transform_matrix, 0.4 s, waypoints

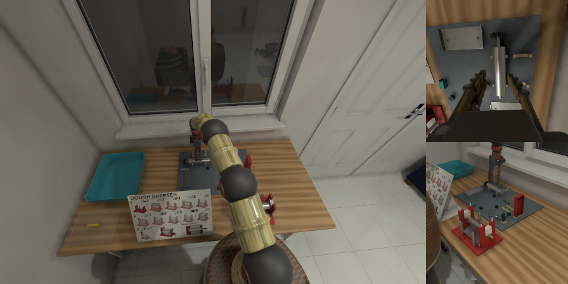R 773 -101 107, -11 6 -99, 91 -39 -13, 54. Base. Camera 54 154 1088, 59 -31 -74, -46 -89 0
matrix: 0.396 0.911 -0.114 0.773 0.918 -0.392 0.057 -0.101 0.007 -0.127 -0.992 0.107; gripper: 0.054
base: 0.000 0.000 0.000

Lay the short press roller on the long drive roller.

matrix: 0.396 0.911 -0.119 0.774 0.918 -0.392 0.057 -0.101 0.005 -0.132 -0.991 0.046
